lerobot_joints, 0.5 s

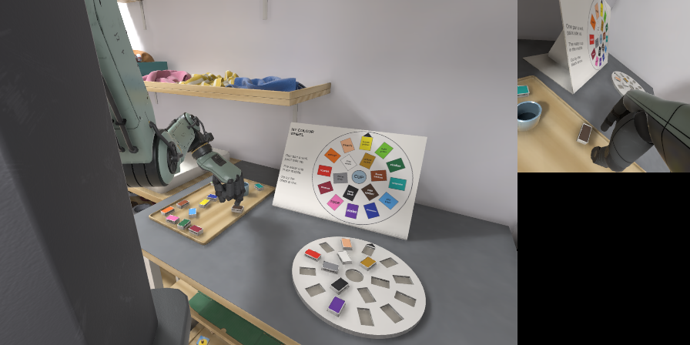R joints 3 19 72 -35 -107 115, 546 -150 60, 3 -3 -100, -55 -84 1, 19, tips 19 29 149, 20 83 151, 8 52 89, -13 49 79. Torso joints 775. Base. Camera -204 -163 484, 91 -10 -40, -11 -99 0
{"j1.pos": 3.3, "j2.pos": 19.4, "j3.pos": 71.8, "j4.pos": -34.8, "j5.pos": -107.0, "j6.pos": 114.7, "grip.pos": 17, "thumb_x.pos": 19.2, "thumb_y.pos": 29.2, "thumb_z.pos": 148.9, "index_x.pos": 20.0, "index_y.pos": 83.0, "index_z.pos": 150.5, "middle_x.pos": 8.2, "middle_y.pos": 52.3, "middle_z.pos": 89.4, "ring_x.pos": -13.4, "ring_y.pos": 48.5, "ring_z.pos": 79.4, "t1.pos": 774.8, "forward.pos": 0.0, "left.pos": 0.0, "turn_left.pos": 0.0}

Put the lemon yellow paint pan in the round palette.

{"j1.pos": -5.0, "j2.pos": 31.3, "j3.pos": 50.2, "j4.pos": -30.4, "j5.pos": -102.9, "j6.pos": 124.4, "grip.pos": 17, "thumb_x.pos": 19.3, "thumb_y.pos": 28.4, "thumb_z.pos": 148.9, "index_x.pos": 19.9, "index_y.pos": 82.8, "index_z.pos": 150.5, "middle_x.pos": 8.1, "middle_y.pos": 52.9, "middle_z.pos": 89.9, "ring_x.pos": -13.0, "ring_y.pos": 48.3, "ring_z.pos": 79.5, "t1.pos": 774.8, "forward.pos": 0.0, "left.pos": 0.0, "turn_left.pos": 0.0}
